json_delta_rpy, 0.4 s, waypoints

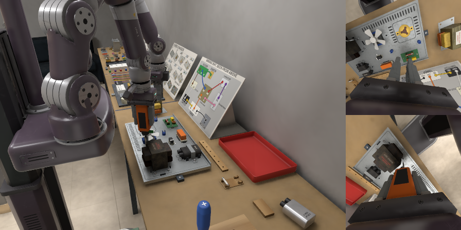R 257 -1 154, 0 1 -100, -87 49 0, 46. L 364 186 161, 0 0 -100, 49 87 0, 19. Base. Camera 126 -780 568, 26 85 -45, 95 -31 -3

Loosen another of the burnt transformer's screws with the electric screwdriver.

{"right": {"position": {"x": 27.5, "y": 4.3, "z": 18.4}, "rotation": {"roll": -0.3, "pitch": 0.3, "yaw": 0.0}, "grip": 0.39}, "left": {"position": {"x": -0.5, "y": -0.3, "z": 0.2}}, "base": {"forward": 0.2, "left": 0.0, "turn_left": 0.0}}
